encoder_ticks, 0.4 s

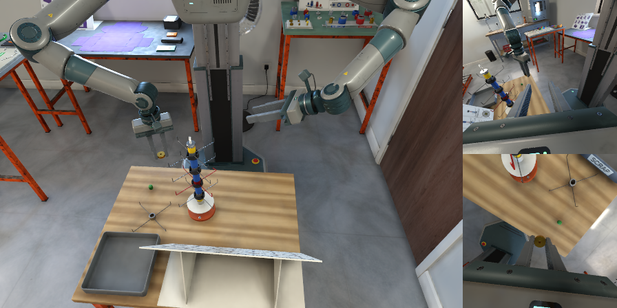R joints 69 41 -116 115 -124 64 -113, 435 -204 124, 0 0 -100, 34 -94 0, 28. L joints 75 54 -109 101 -29 52 -108, 460 141 320, -33 -83 -44, -92 38 -3, 45. Torso joints 889. Base. Camera 1226 86 898, -71 -2 -70, 0 100 -3
2837,2509,730,3359,635,2774,761,28,2903,2662,813,3192,1717,2644,815,45,889,0,0,2048

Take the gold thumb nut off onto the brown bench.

2743,2467,728,3225,585,2702,765,0,2680,2591,960,2991,1902,2652,632,45,890,0,0,2048
